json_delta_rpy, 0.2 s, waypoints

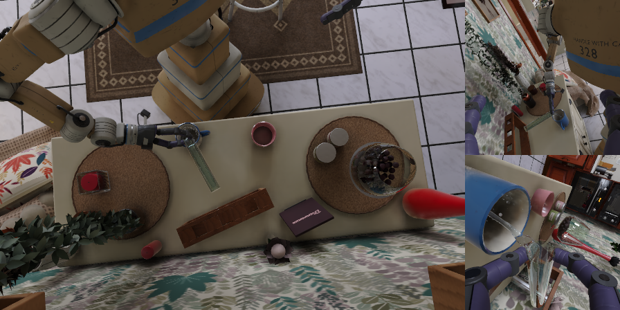R 270 -286 135, 70 61 -37, 7 47 88, 23, tips 0 -22 145, 0 17 146. L 351 57 569, -49 -82 -29, -71 57 -41, 126, tips 0 75 146, 0 -74 147. Camera 479 -297 1104, -8 7 -99, 74 68 -1

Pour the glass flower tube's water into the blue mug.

{"right": {"position": {"x": 0.0, "y": -0.3, "z": -0.4}, "rotation": {"roll": -1.9, "pitch": -1.6, "yaw": 1.0}, "grip": 0.06, "thumb": {"thumb_x": 0.0, "thumb_y": 23.8, "thumb_z": -9.8}, "index": {"index_x": 0.0, "index_y": -33.9, "index_z": -17.9}}, "left": {"position": {"x": -0.1, "y": 0.1, "z": 0.3}, "rotation": {"roll": 0.0, "pitch": 0.1, "yaw": 0.0}}}
